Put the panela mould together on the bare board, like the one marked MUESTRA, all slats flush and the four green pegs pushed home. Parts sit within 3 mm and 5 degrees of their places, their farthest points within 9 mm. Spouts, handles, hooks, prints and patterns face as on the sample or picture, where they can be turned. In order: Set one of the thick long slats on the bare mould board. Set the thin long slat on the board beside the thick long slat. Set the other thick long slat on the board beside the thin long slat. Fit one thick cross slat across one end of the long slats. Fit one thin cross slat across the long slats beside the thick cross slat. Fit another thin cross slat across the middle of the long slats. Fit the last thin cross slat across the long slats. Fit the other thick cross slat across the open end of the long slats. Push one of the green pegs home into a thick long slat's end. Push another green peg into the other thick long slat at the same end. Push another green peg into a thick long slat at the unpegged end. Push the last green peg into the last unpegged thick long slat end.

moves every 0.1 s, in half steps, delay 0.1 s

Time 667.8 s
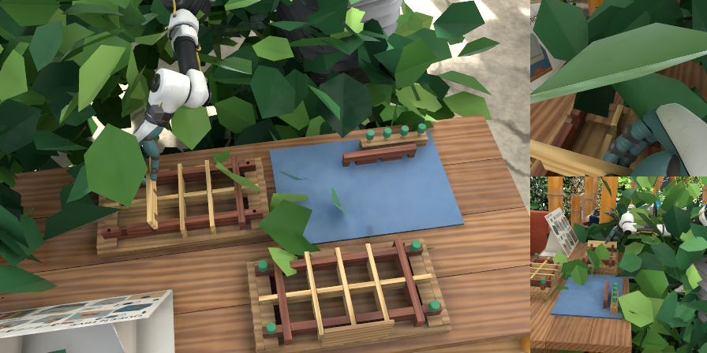C557 R420762425517582445402513488005t515537624i523557626m507557625r490542556l478542551e441726537

R501508502
R498506501
R497508503
R497508503
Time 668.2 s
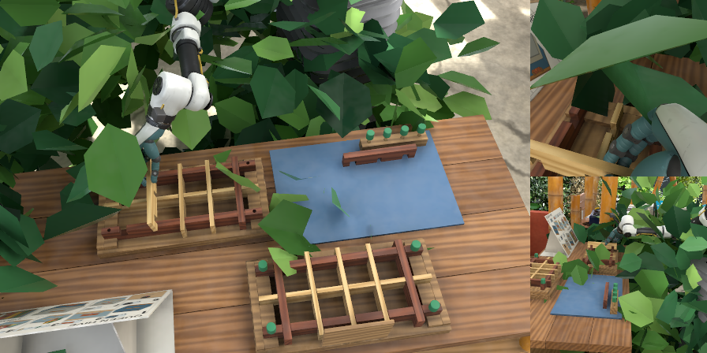C557 R419764425517581444401512488005t515537624i523557626m507557625r490542556l478542551e442727537

R496506501
R494502500
R493500501
R491500502500500503500
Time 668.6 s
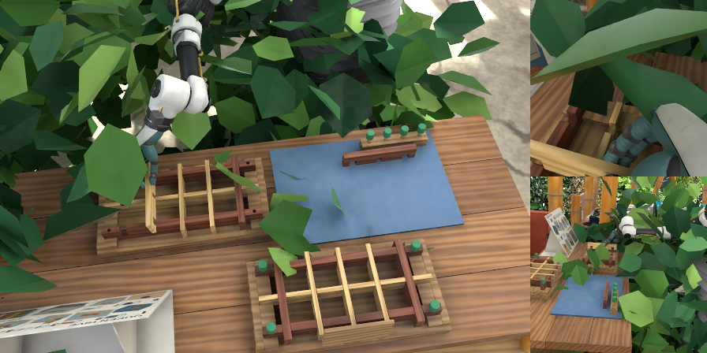C557 R418766425517581444401512488005t515537624i523557626m507557625r490542556l478542551e442728537

R500500503498500510500
R508500504497500518500
R511504504497500518500
R510506505496500514500
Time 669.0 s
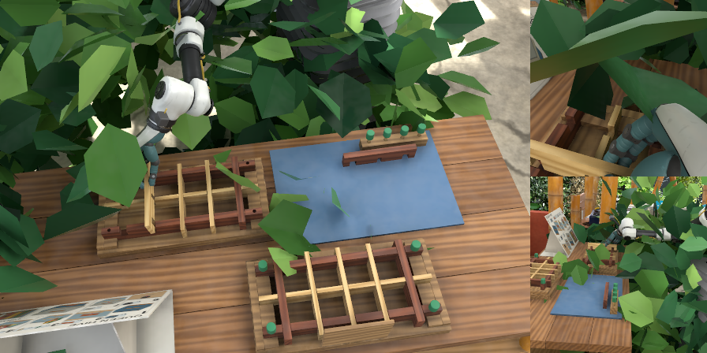C557 R418767425509582443401503488005t515537624i523557626m507557625r490542556l478542551e444731537

R508508504495500510500
R508508504496500508500
R507508502497500505500
R504508502495500504500
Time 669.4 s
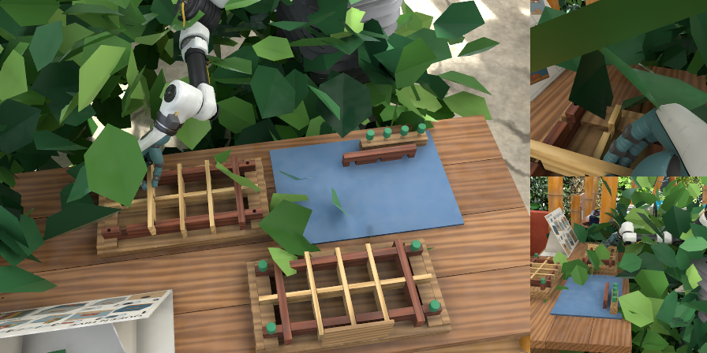C557 R419769425505581441401497488005t515537624i523557626m507557625r490542556l478542550e446735538

R504508502t503517494i499490496m499493497r500501500
R503506500
R502502499
R503502497
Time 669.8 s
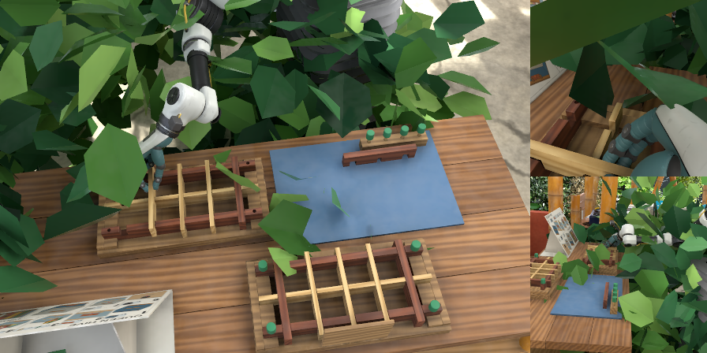C557 R419770425504580440401496488005t516537624i524557625m507557625r490543556l478542550e447736538

R502502496
R503502495
R503498497500500500500
R503500500503500500500
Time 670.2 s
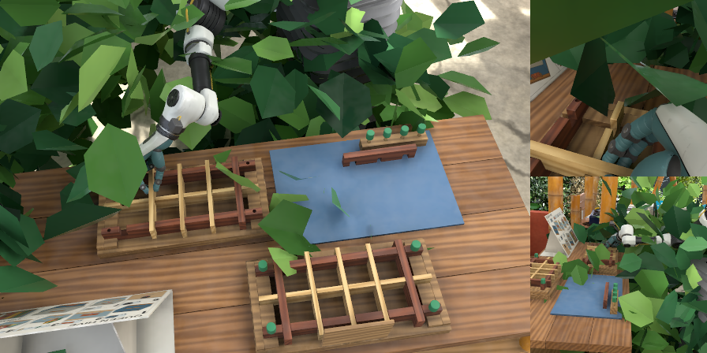C557 R419771424504580441401496488005t516537624i524556625m507557625r490543556l478542550e449737537

R503502500
R503506500
R503508503
R503508503500500500500
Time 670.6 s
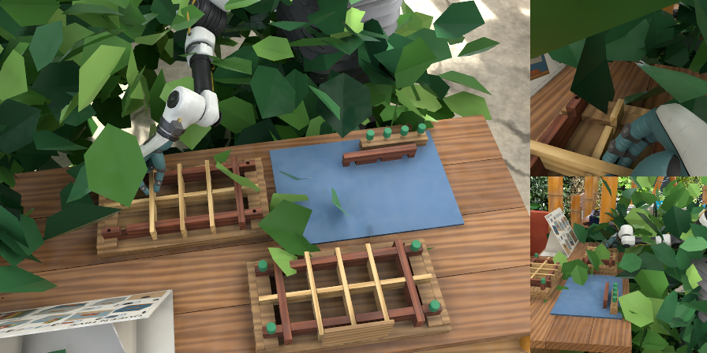C557 R419773424504581442401496488005t516537624i524556625m507557625r490543556l478542550e450738537

R503510503
R503508503
R503508503501500502500
hold
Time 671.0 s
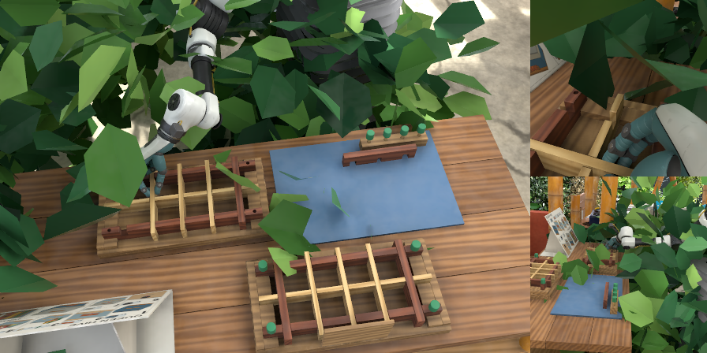C557 R419775425504581442401496488005t516537624i525557625m507557625r490543556l478542550e451739537

hold
hold
R503498503t501514495i498492497m499494497
R503494503t500505498i499497499m500498499
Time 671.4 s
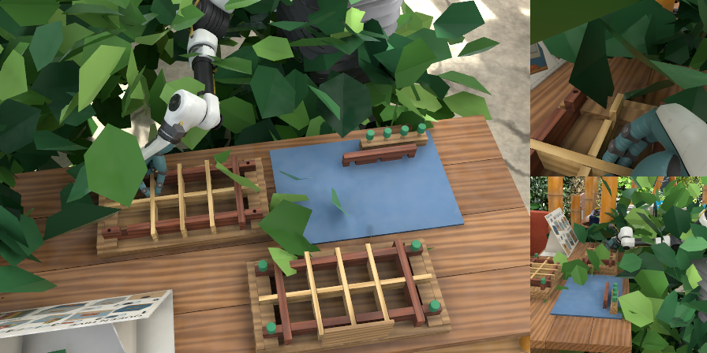C557 R419775425503582443401495488005t516537624i525557625m507557625r490543556l478542550e451739537

R503478503t500499500i500501500m500501500
R503458503t500497500i500503500m500503500
R504436502500498500500t500495500i500505500m500505500
R512430505499496498500t500493500i500507500m500507500r500500503l500500503
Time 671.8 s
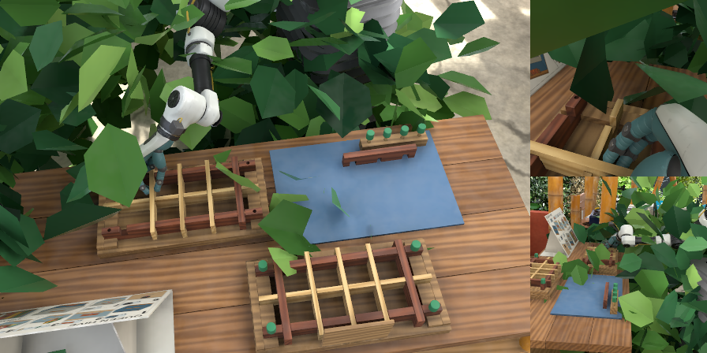C557 R419769425504582443401496487011t516534624i524560625m507560625r490543556l478542550e448736537

R539444512497486497500i500505500m500505500r500498506l500499503
R568468519498476494500t499497500i499503500r500499504l501498506
R590486523498466494500r500498505l500499503
R600492526496462493500r500499504l501498503
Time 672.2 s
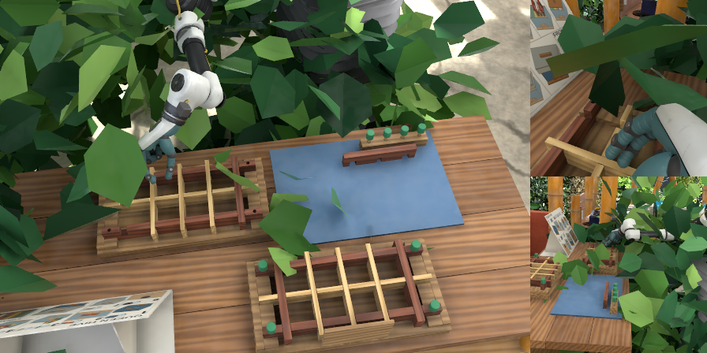C557 R431762427514581442404498474021t515529624i524565626m507565625r490542561l479540556e438727543

R606496526496460493500r500498503l500499503
R608496526496460493500r500500502l501499503
R607496525496460493500r500500502
R607498525496460493500
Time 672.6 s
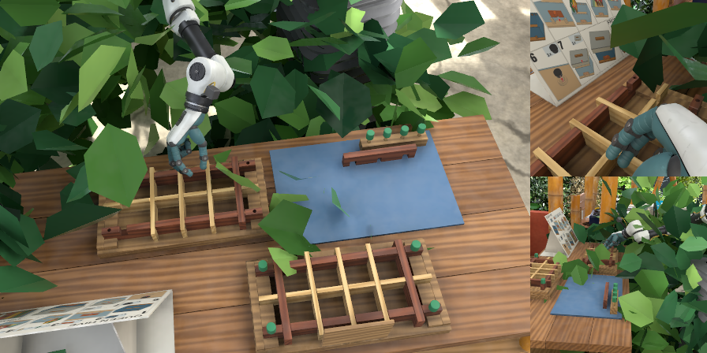C557 R452761433532578446414501449022t515529624i523565626m507565625r490540565l479539559e431713547

R609498523498458491500l500500501
R606498523496460493500
R606496523496460493500
R606498523495460491500
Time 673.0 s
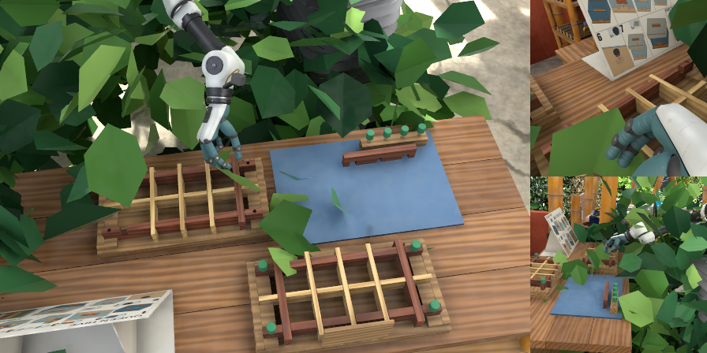C557 R474762438550575456431504428022t515529624i523565626m507565625r490540566l479539560e431716549

R607496522496460493500
R607498522496462493500
R609496521496462493500
R607498522496460493500
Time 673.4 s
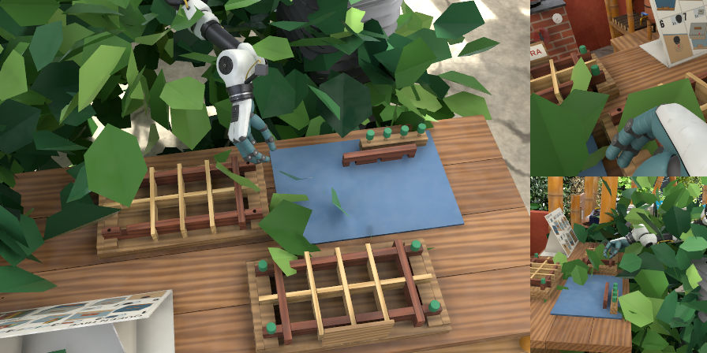C557 R495761443564571469452505412022t515529624i523565626m507565625r490540566l479539560e440734552

R607498522495460494500
R607498522495460494500
R607498522495460494500
R607496522496460493500
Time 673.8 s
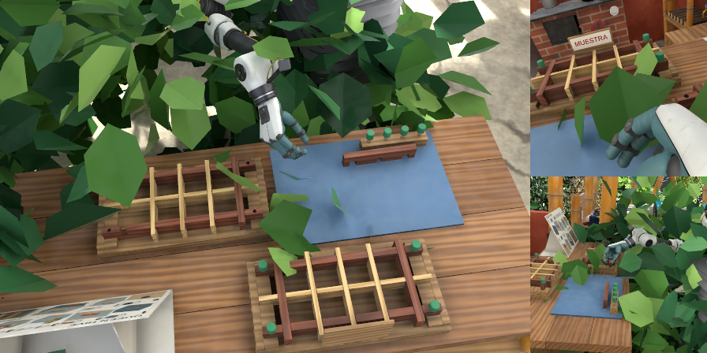C557 R517761447573567486478503402022t515529624i523565626m507565625r490540566l479539560e455749550

R605496522498462494500
R605496522498462494500
R592498519496466495500
R577498516496472495500
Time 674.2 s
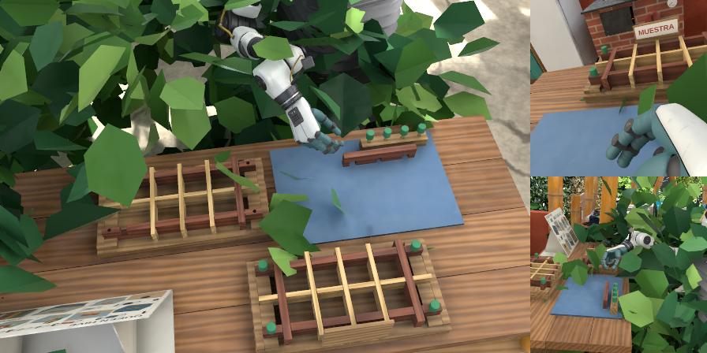C557 R537761452577563504504502400022t515529624i523565626m507565625r490540566l479539560e473759546

R556498513497480497500
R539496509497486497500
R519496505
R508496504
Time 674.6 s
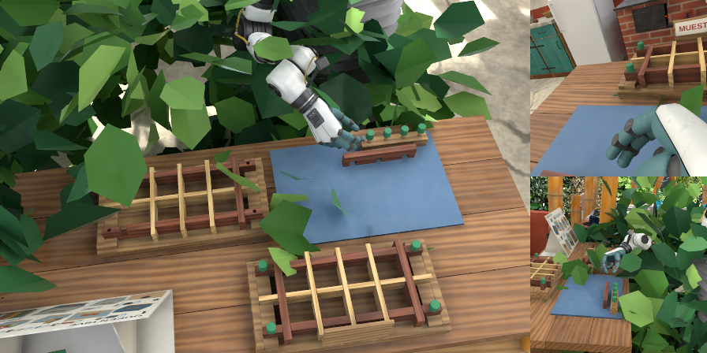C557 R546761454578562511514500401022t515529624i523565626m507565625r490540566l479539560e481761545

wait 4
R501498502
R501500502
hold
hold
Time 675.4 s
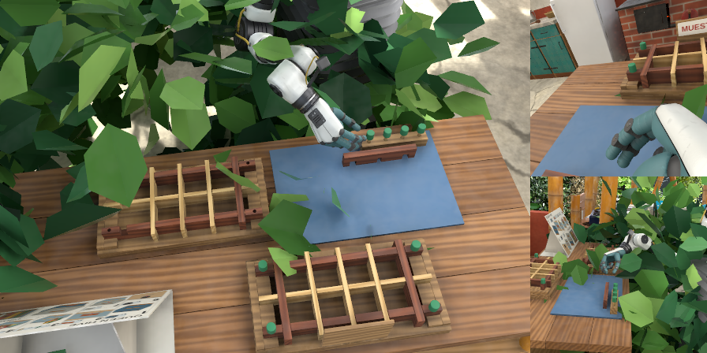C557 R546761454578562511514500401022t515529624i523565626m507565625r490540566l479539560e481761545

hold
R510502499503498510500
R519510497505498519500
R529516494508498528500
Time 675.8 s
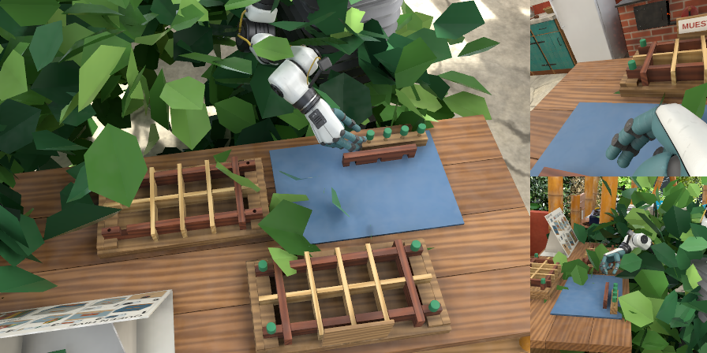C557 R547762454574566513515503401022t515529624i523565626m507565625r490540566l479539560e486762543

R532520494510498533500
R533520493510496536500
R533522496510496536500
R529528497509498532500
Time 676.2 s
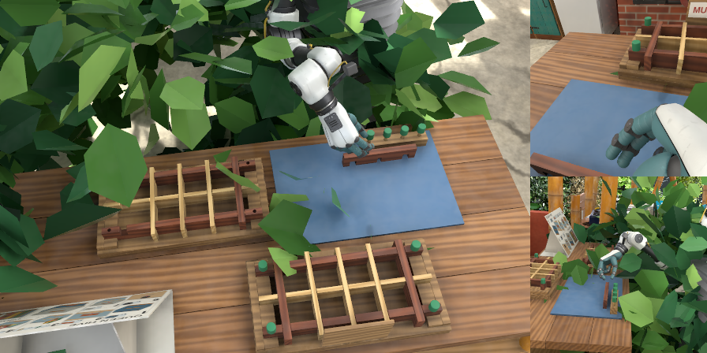C557 R552768452557580519515513402022t515529624i523565626m507565625r490540566l479539560e507762538

R523534499507498523500
R513536500503498513500
R504536502
R501532502
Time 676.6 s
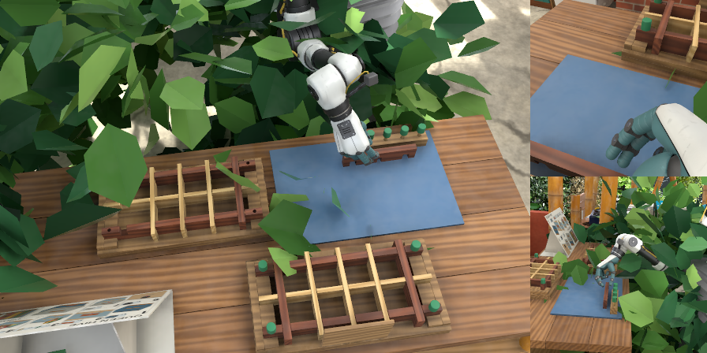C557 R555775452548585523515518403022t515529624i523565626m507565625r490540566l479539560e515762538

R500526503
R503512503
R503502503
hold
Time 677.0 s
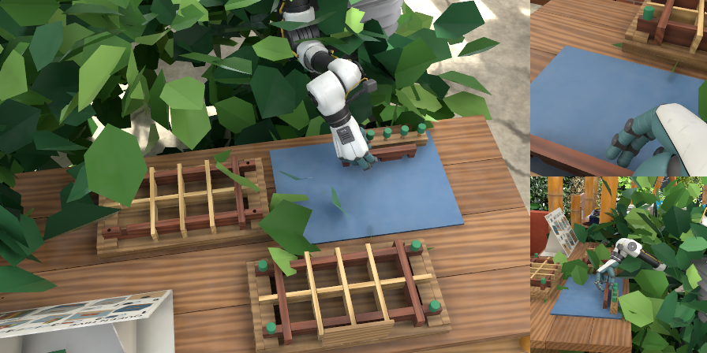C557 R555779452548585523515518403022t515529624i523565626m507565625r490540566l479539560e515762539

hold
Rt500505500i500494500m500495500
hold
Ri500494500m500495500
Rt500499500i500494500m500499500
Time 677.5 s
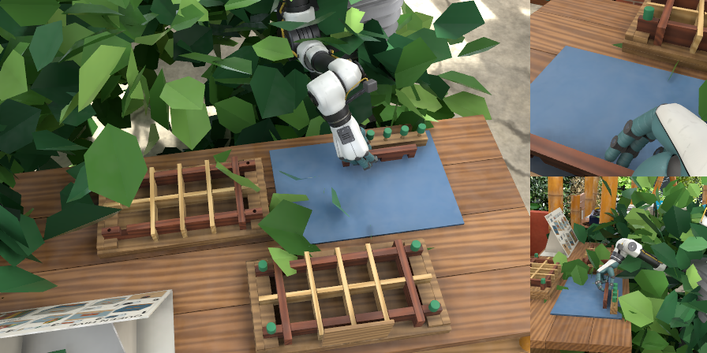C557 R555779452548585522514518403015t515532625i524561626m507562626r490540566l479539560e515762539

Rt500504499i500497499m500498499
Rt501512497i499495498m499495498r500500498l500501498
Rt502520494i498494497m499492497r500500497l501500497
Rt502520493i498492497m499491496
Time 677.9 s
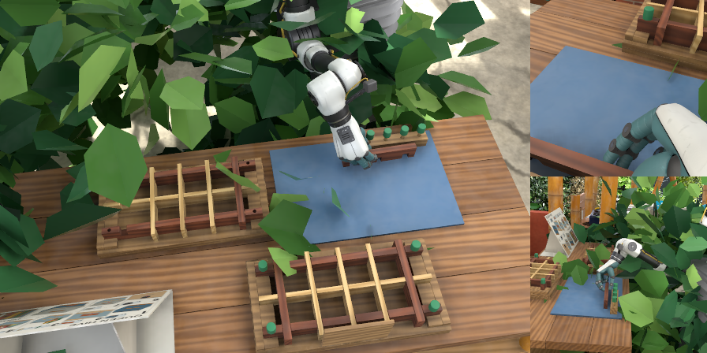C557 R555779452548585522514518403013t515532624i524559626m506561625r490540565l479539559e515762539

R501494502i499490497m500490496r500500497l501501497
R501478502t502518494r500500497l501500497
R501458502t502517494i498489496
R501436502r500500497l500500498
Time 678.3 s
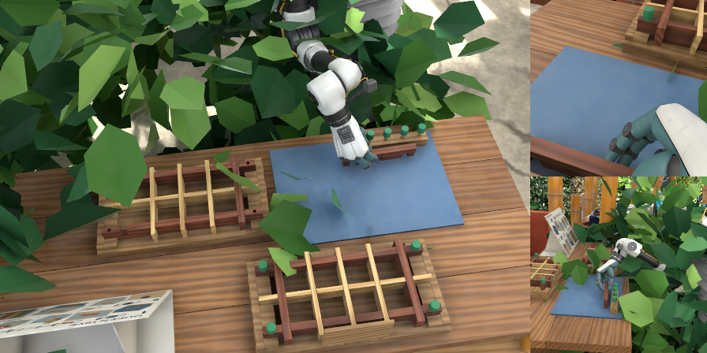C557 R555777452548585523514518403011t515534624i524559626m507560625r490540561l479539555e515762538

R500426503
R494422500500502500500
R481428493500506500500t502518494r500501497l500501498
R448450479502516499500
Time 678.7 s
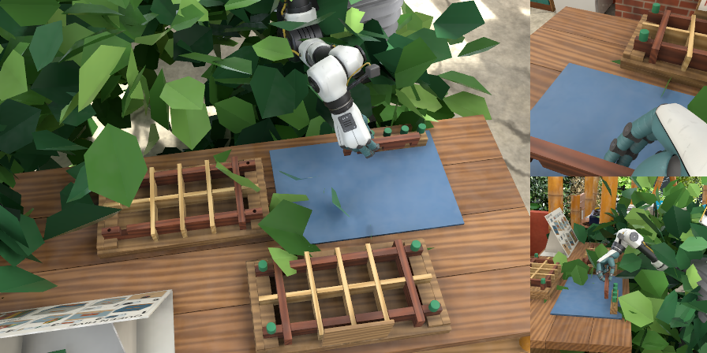C557 R554764452548585522513517402011t515534624i523559626m507560625r491540559l479540553e516759532

R415474467503526497500
R394490461503532497500
R387496459503534497500r499501499l500501499
R385496463503534497500
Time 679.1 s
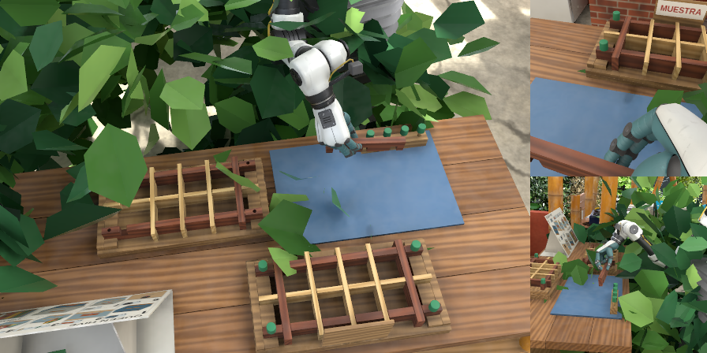C557 R537759444552584514496519402011t515533624i523559626m507560625r491541557l479541551e496757528

R384496467503534497500
R386496476502534499500
R382496481502536499500
R379494487503536497500
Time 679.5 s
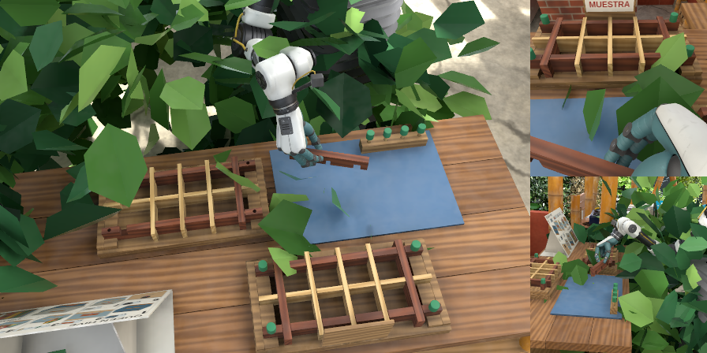C557 R514759438556583503474521406011t515533624i523559626m507560625r490542556l478542551e472750530

R380494488503536497500
R379494490503536497500
R380496488502536499500
R380494488502536499500
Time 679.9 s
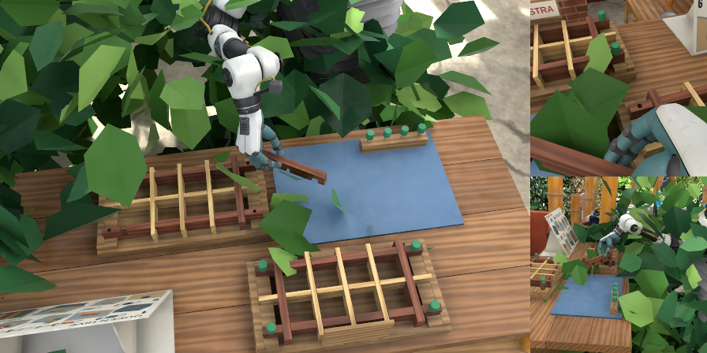C557 R490759434557582491452524416011t515533624i523559626m507560625r490542556l478542551e449736535

R382494490503536497500
R380496488503536497500
R380496488504536499500
R380496488504536499500
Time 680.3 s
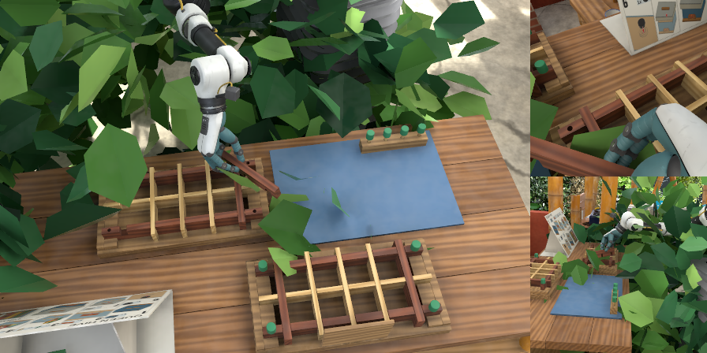C557 R466759431554581479433527431011t515533624i523559626m507560625r490542556l478542551e436719539

R383494489503536497500
R380494488502536499500
R383494489502536499500
R382496490503536500500
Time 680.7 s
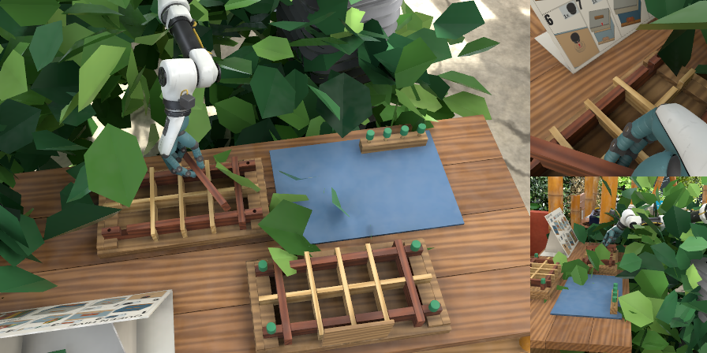C557 R442758428549581468419529449011t515533624i523559626m507560625r490542556l478542551e433711539

R380496488504536499500
R386496489504534499500
R392496489503534497500
R409496491502530499500
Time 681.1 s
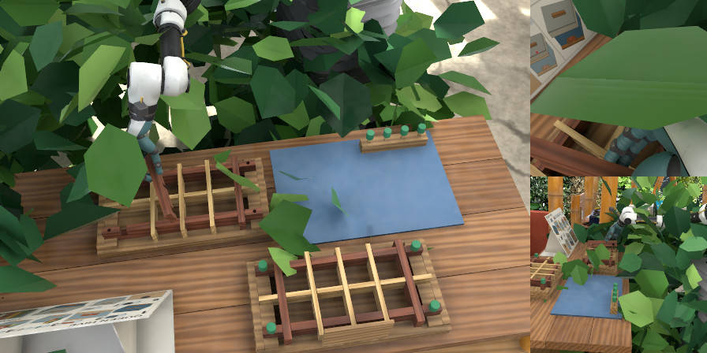C557 R417758425542581459410532471011t515533624i523559626m507560625r490542556l478542551e439717532

R427496494502524499500
R451498497501516502500
R467498499501512502500
R484496500
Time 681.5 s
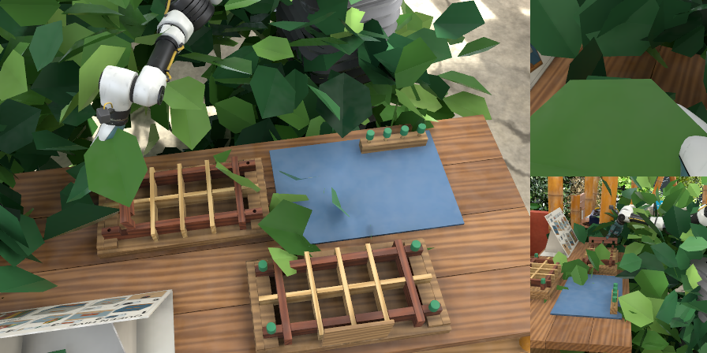C557 R402758423536581454407533485011t515533624i523559626m507560625r490542556l478542551e446718522

hold
hold
hold
hold
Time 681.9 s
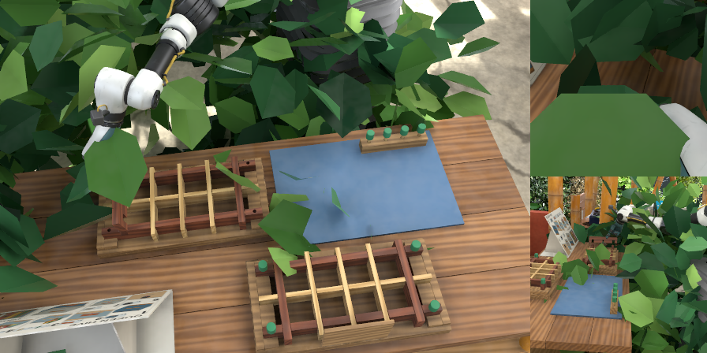C557 R401758423535582454406533487011t515533624i523559626m507560625r490542556l478542551e447718521

hold
R506494508
Rt501518494i499490497r500501500
hold
hold
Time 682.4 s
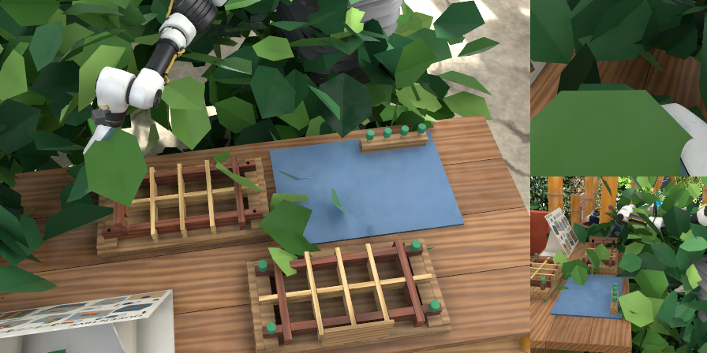C557 R401758423535582454406533487011t515534624i524559626m507560625r490542556l478542551e446718522

hold
hold
R504500505498502504500
R504506505496502508500
R504510505496502508500
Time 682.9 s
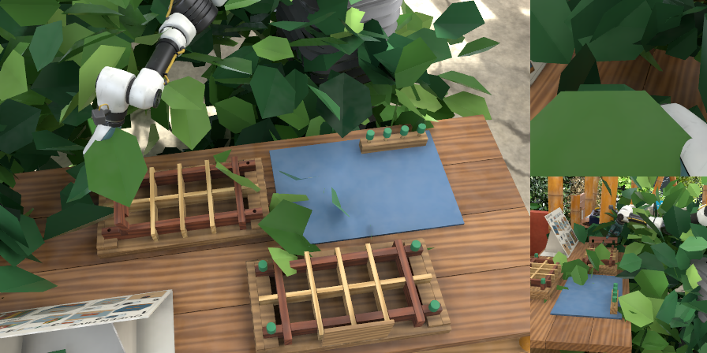C557 R401759423533582453406531488011t515533624i524559626m507560625r490543556l478542551e446719523

R504508505496502508500
R505506503495502507500
R505508503495502507500
R501508504
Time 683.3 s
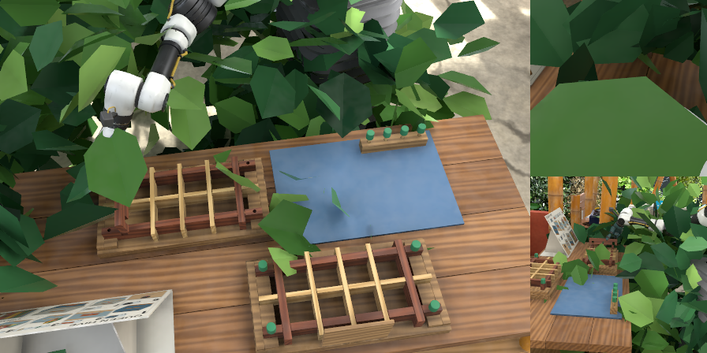C557 R402761423528582451404526488011t515533624i524559626m507560625r490543556l478542551e445722526

R500506503
R500506503
R500506503
R497506503
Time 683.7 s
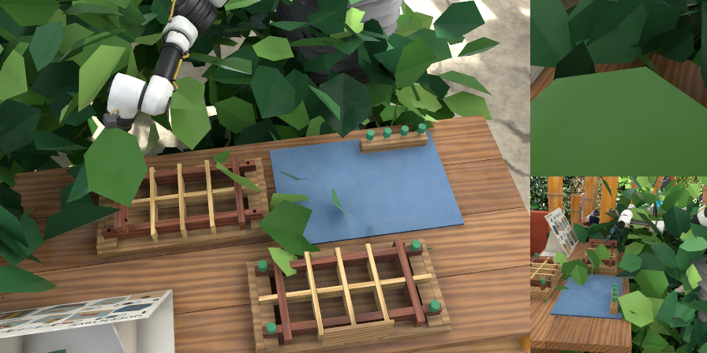C557 R401764423527582450404525488011t515533624i524559626m507560625r490543556l478542551e446723526

R494502502
R493498504
R494498505500500503500
R501498504499500511500
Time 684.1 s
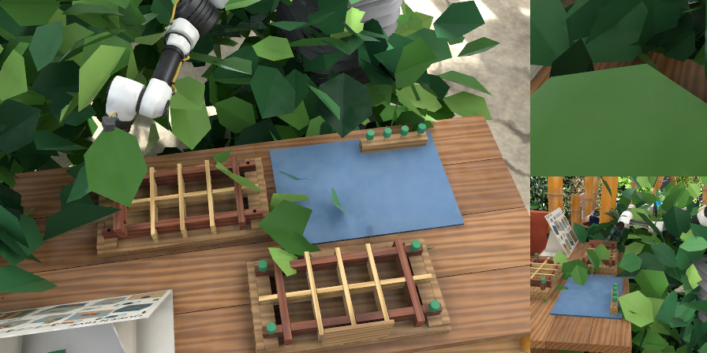C557 R399765423527582450404525488011t515533624i524559626m507560625r490543556l478542551e447723524

R510500505497500518500
R511504507497500518500
R510506505496500514500
R508508504495500510500
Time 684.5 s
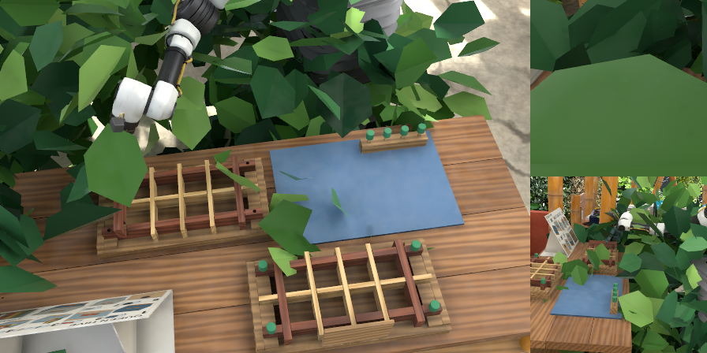C557 R400766423518584449402514488011t515533624i524559626m507560625r490543556l478542551e447726528

R508508504496500508500
R507508505497500505500
R505506503497500503500
R504506502
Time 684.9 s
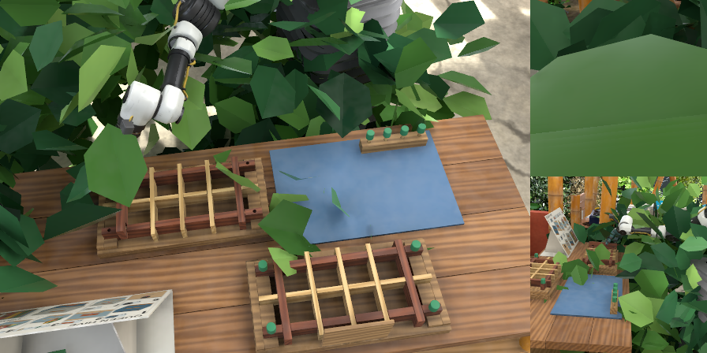C557 R401769423514584447401509488011t515533624i524559626m507560625r490543556l478542551e447728530

R504504502
R503500500
R503500500
R504498499
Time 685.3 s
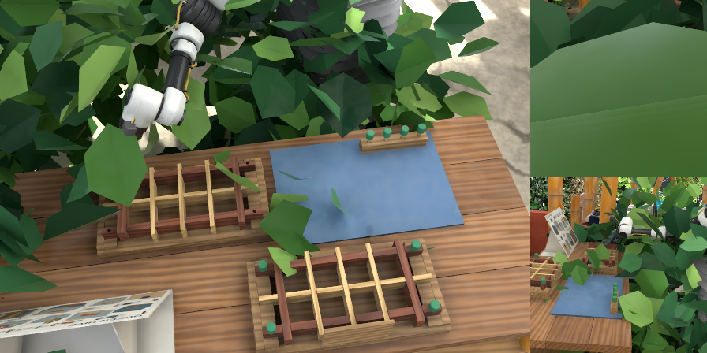C557 R401770422514583447401509488011t515533624i524559626m507560625r490543556l478542551e448729529

R503498497
hold
R503500500501500502500
R503502503
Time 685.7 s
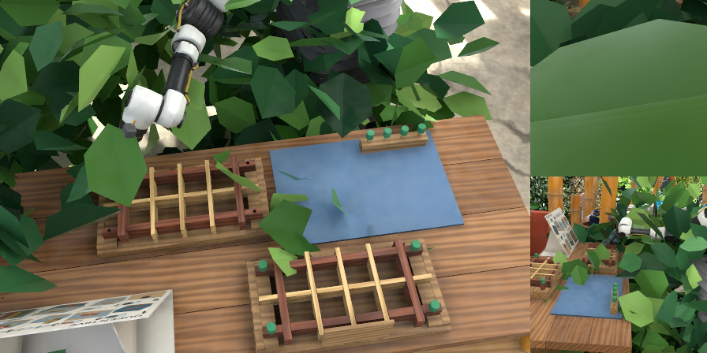C557 R401770422514583447401509488011t515533624i524559626m507560625r490543556l478542551e449729527

R503506503503500500500
R501506504
R504508505
R502508506
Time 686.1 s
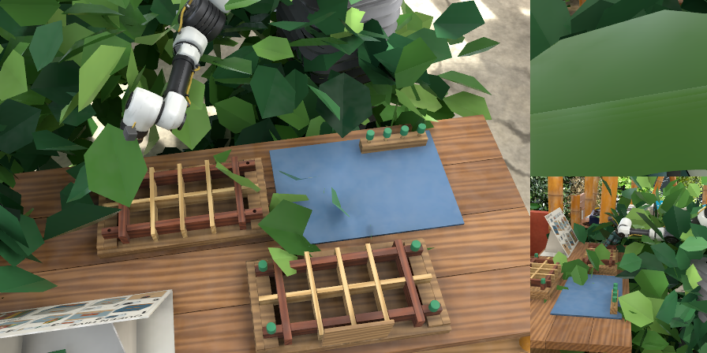C557 R401772422514584448401509488011t515533624i524559626m507560625r490543556l478542551e450730527

R502508506
R501506504
hold
R503498503
